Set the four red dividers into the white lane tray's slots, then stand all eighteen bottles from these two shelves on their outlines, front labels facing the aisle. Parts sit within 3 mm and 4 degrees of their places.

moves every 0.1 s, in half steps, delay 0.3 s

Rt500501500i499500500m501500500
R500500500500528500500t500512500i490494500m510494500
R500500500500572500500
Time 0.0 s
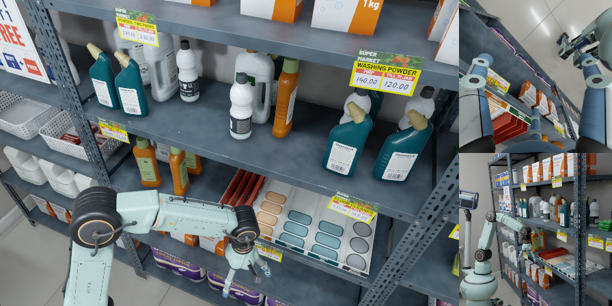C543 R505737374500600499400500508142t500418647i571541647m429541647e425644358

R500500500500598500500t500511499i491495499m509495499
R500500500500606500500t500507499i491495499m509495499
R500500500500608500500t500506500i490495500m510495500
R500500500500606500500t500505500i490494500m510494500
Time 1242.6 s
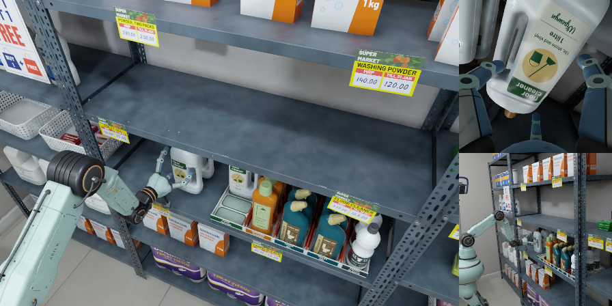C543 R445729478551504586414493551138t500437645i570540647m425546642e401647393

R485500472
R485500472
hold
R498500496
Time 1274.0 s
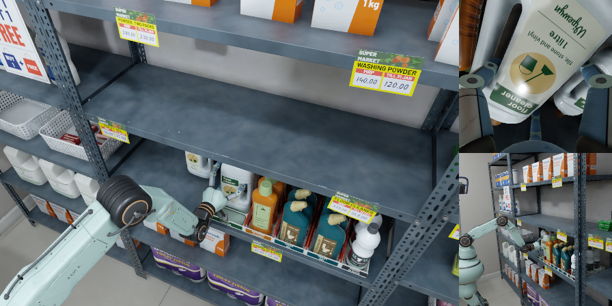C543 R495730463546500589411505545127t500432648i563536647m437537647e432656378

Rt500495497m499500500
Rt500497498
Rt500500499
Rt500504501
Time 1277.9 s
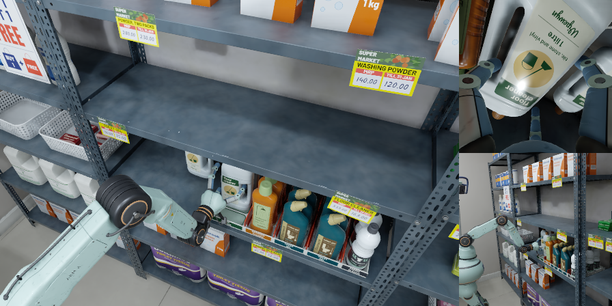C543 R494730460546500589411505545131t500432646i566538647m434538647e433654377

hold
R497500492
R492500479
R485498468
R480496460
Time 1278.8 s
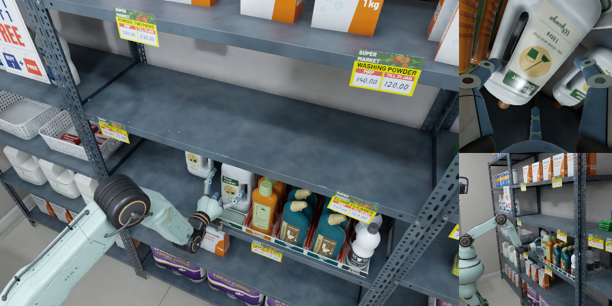C543 R490729452546500589411504545131t500432646i566538647m434538647e433651374

hold
hold
hold
hold
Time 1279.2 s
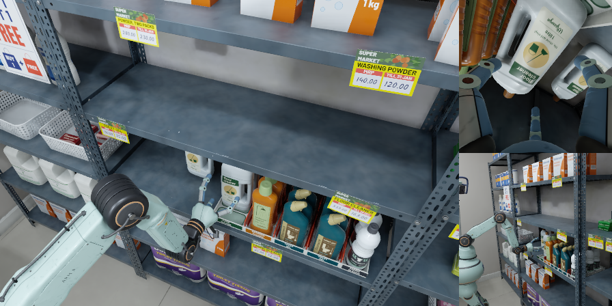C543 R487729445545500589411504545131t500432646i566538647m434538647e433648372

hold
R480500516t500498500i496498500m504497500
R456500531500502500500
R432498549500504500500m504498500
R419498560500504500500t500500501m502499501
R412500565500504500500t500508501i489494502m512494502
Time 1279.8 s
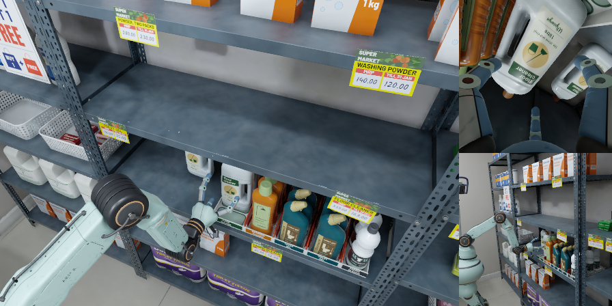C543 R485729447545500589411504545130t500431646i565538647m434538647e432648373

R412502567500506500500t500502501i496498501m505497501
R412500567t500508501i487493502m513492501
R414500569500504500500t500495499i504502498m495503498
R422500572502504500500
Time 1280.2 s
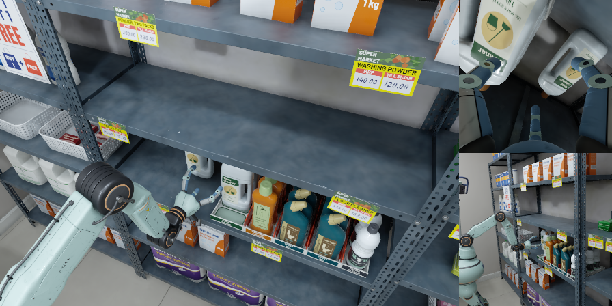C543 R469729459548500588412504548122t500432647i560535647m440535648e420647383

R430500573502504502500i508504498
R453498563502504504500
R477498548503502506500m498501500
R493500525
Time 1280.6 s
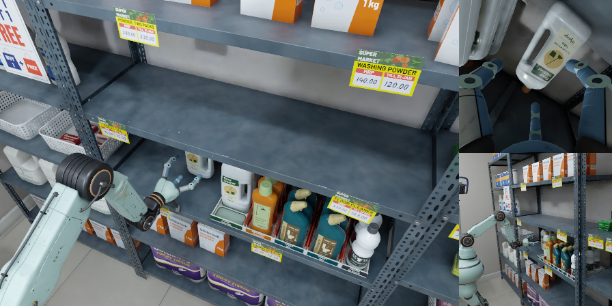C543 R450729475551499586414504551116t500432647i557533647m443533647e405649392

hold
hold
hold
hold
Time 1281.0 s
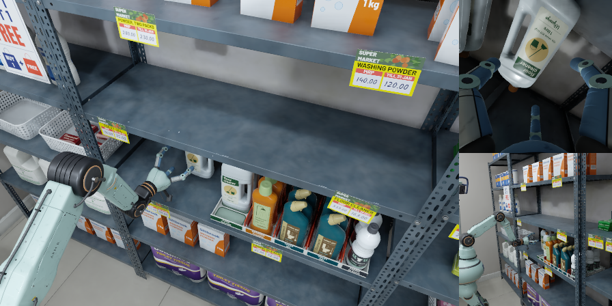C543 R444728485553500585415500553124t500430647i560535647m439535646e399651396

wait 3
R510502519
R520502540
R526504553
R528504555502500500500
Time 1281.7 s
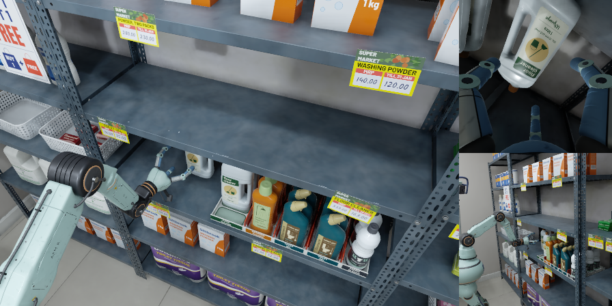C543 R444728486552500585415500552124t500430647i560535647m439535647e399651396

R527502549
R523500543
R520500538
R518500534
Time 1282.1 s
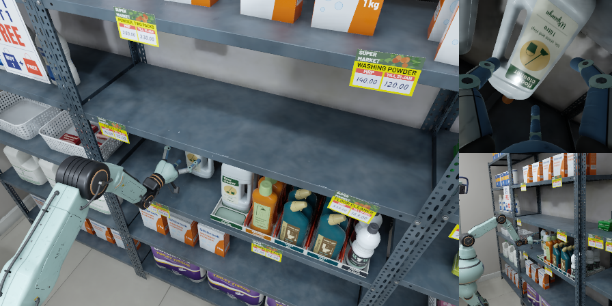C543 R450729497553499585415500553124t500430647i560535647m439535647e401657399

R519500528
R517500524
R508500515
R502500504
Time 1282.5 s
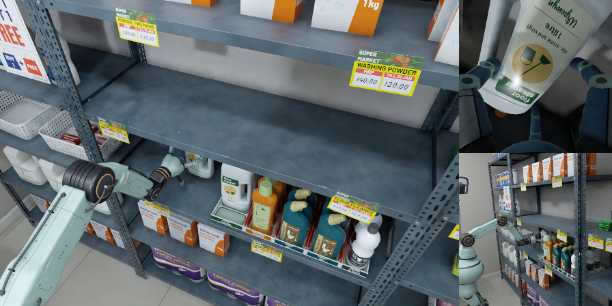C543 R455729505553499585415500553124t500430647i560535647m439535647e403663400

hold
hold
Rt500510500i491495500m509495500
Rt500515501i489494501m512493501
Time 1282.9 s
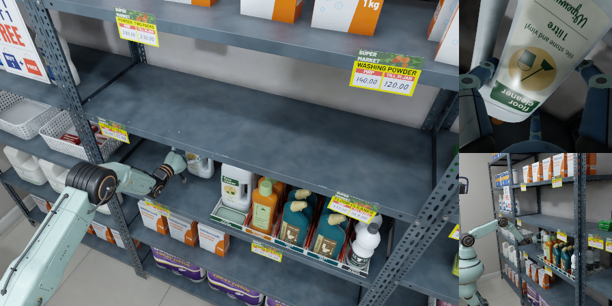C543 R456729508553499585415500553124t500430647i560535647m439535647e403665401

Rt500515500i489494500m511493500
Rt500518501i490494500m508495500
Ri489491499m511493499
Rm513490499
R498500502i493491500m511490499
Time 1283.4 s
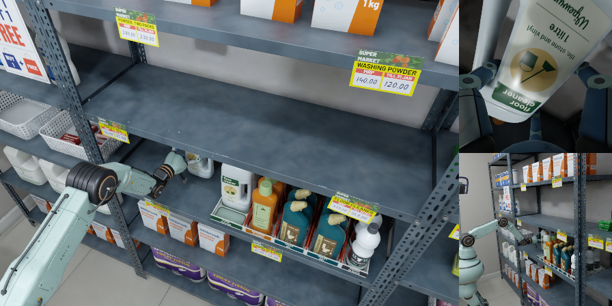C543 R457729508553499585415500553109t500436647i553532647m447531647e404665401

Rt500516500i496492500m507491500
Ri497493500m505491500
hold
hold
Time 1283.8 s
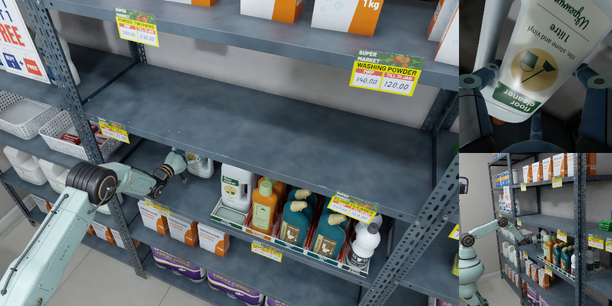C543 R457729508553499585415500553104t500436647i550531646m452531646e403665401

Rt500519499
Rt500520499
hold
Ri496492500
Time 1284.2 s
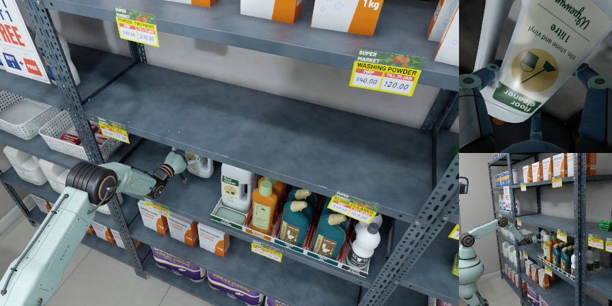C543 R457729508553499585415500553104t500437647i550532646m451531646e403665401

hold
Rt500518499
hold
hold
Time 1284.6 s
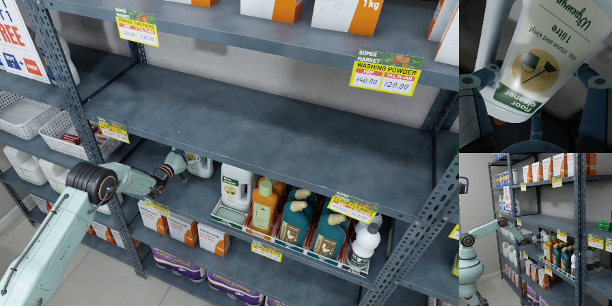C543 R457729508553499585415500553104t500438646i550532646m451531646e403665401

hold
Rt500519501i492490501m505492501
Rt500521500m508487501
Rm512482500
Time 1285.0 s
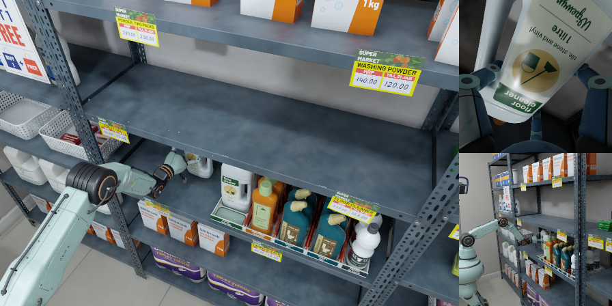C543 R457729508553499585415500553104t500438646i550532646m451531646e403665401

Ri493489500m512479499
Rm512476498
Rm512475498
hold
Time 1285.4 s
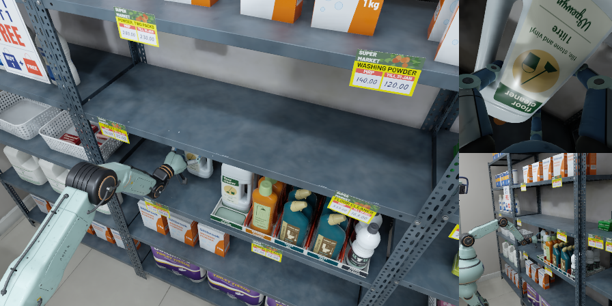C543 R457729508553499585415500553103t500438646i550533646m451531647e403665401

hold
hold
R504498498
R504494498
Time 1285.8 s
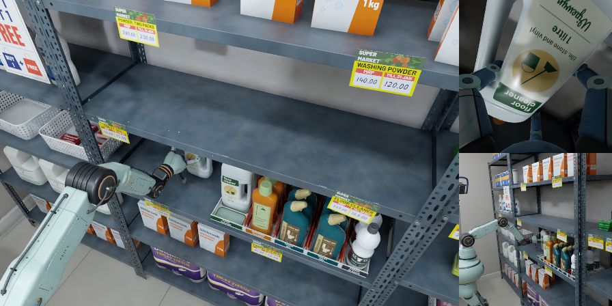C543 R456729508553499585415500553102t500438646i549532646m451530647e403665401

R504492500
R502486500
R502480500500500500500
R500476500
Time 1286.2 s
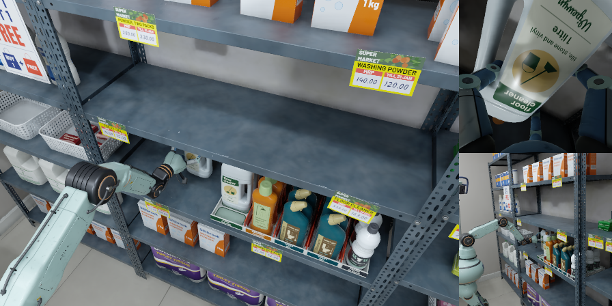C543 R456729508553499585415500553102t500438646i549532646m451529647e403665401

R500482498
R498488498
hold
hold
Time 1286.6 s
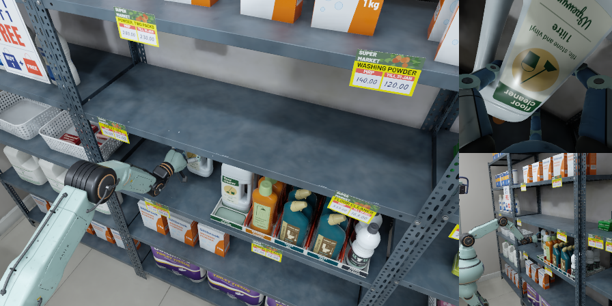C543 R457726508553499585415499553102t500437646i550531646m452529647e403663400

R500494498498500498500
hold
R502492486
R501490468
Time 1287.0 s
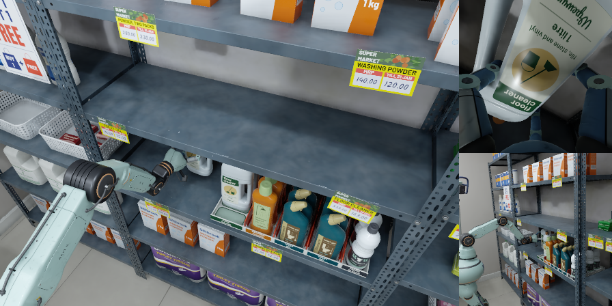C543 R457725508553499585415499553102t500437646i550531646m452529647e403662400

R506486444
R508484422
R512480407
R513480401
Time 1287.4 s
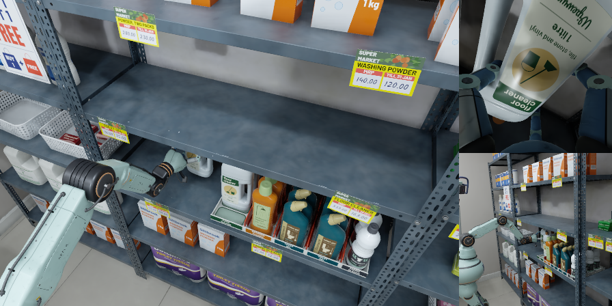C543 R457725505553500585415499553102t500437646i550531646m452529647e404659399

R515482401
R517484403
R520484410
R521486422
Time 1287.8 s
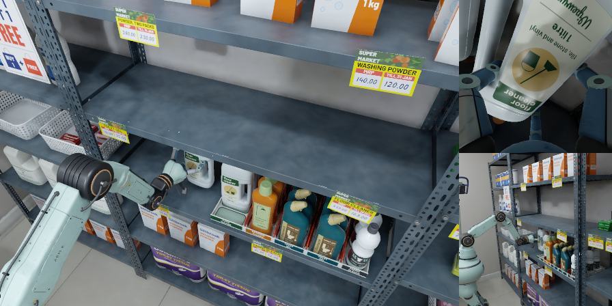C543 R459722486553500585415499553102t500437646i550531646m453529647e407648392

R526488432
R532488443500498496500
R542490448
R550490449498498496500
